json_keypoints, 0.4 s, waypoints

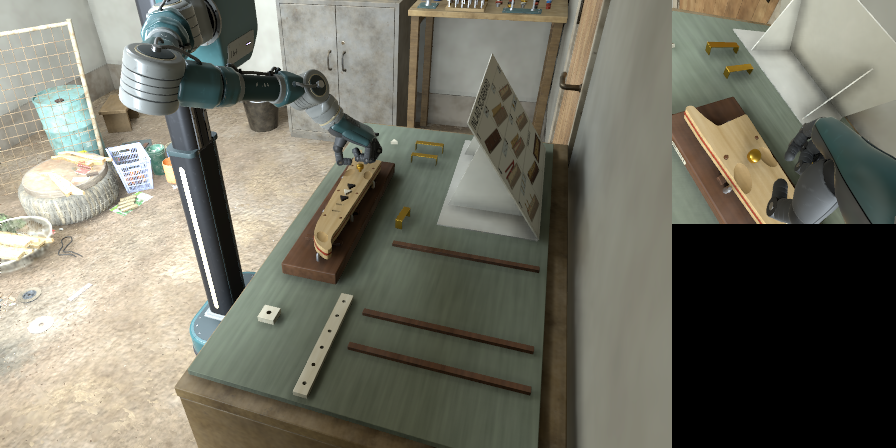R 472 -153 106, -1 0 -100, 91 42 -1, 13, tips 17 27 107, 17 67 108, 7 44 74, -10 40 66, -21 39 60. Base. Camera 810 -1137 700, -31 75 -59, 94 35 -4
{"arm": {"points": [472.8, -153.1, 226.0, 457.1, -160.4, 106.1, 486.8, -146.5, 105.9], "thumb": [17.3, 27.2, 106.6], "index": [17.2, 66.6, 108.0], "middle": [6.6, 43.5, 73.8], "ring": [-10.2, 39.9, 66.2], "little": [-21.3, 39.0, 59.6]}, "base": [0.0, 0.0, 0.000]}

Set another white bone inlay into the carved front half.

{"arm": {"points": [473.9, -52.8, 225.6, 456.2, -56.4, 105.8, 488.9, -49.5, 105.4], "thumb": [16.6, 26.4, 106.6], "index": [17.4, 66.2, 107.9], "middle": [6.6, 43.6, 73.1], "ring": [-10.3, 40.0, 65.6], "little": [-21.0, 38.9, 59.6]}, "base": [0.0, -0.1, 0.000]}
